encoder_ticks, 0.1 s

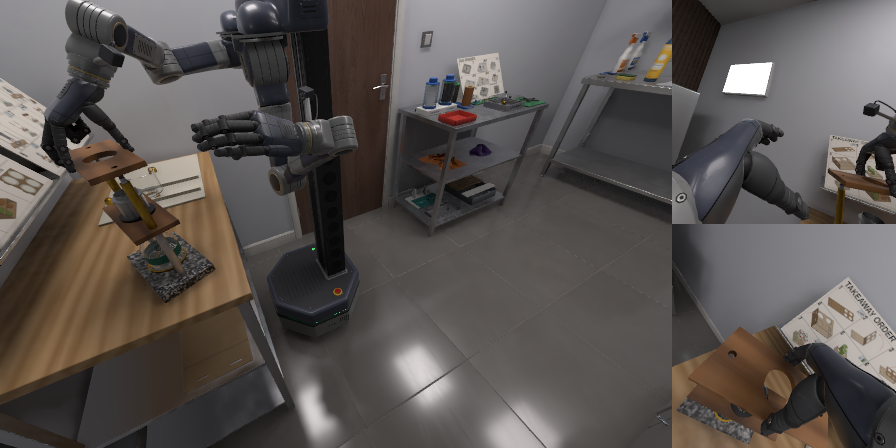R joints -37 92 -68 42 46 -83 49, 476 298 1188, 0 -3 -100, 90 43 -1, 90, tips 15 -5 125, 24 100 125, 6 100 126, -10 43 56, -22 42 51. L joints 88 11 20 113 101 -93 -10, 240 478 1220, 92 -28 -26, -38 -63 -67, 96, tips 15 12 123, 21 -106 124, 4 -106 125, -13 -107 122, -28 -104 102. Torso joints 684. Base. Camera 234 972 1385, -30 -72 -62, -91 42 -5
1627,3098,1275,2522,2569,1100,2600,90,15,-5,125,24,100,125,6,100,126,-10,43,56,-22,42,51,3055,2174,2272,3335,3202,994,1933,96,15,12,123,21,-106,124,4,-106,125,-13,-107,122,-28,-104,102,684,0,0,2048

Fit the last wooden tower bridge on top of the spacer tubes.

1629,3090,1272,2530,2563,1104,2606,76,18,45,122,22,74,128,6,73,124,-10,43,56,-21,41,52,3055,2174,2272,3335,3202,994,1932,96,15,12,123,21,-106,124,4,-106,125,-13,-107,122,-28,-104,102,684,0,0,2048
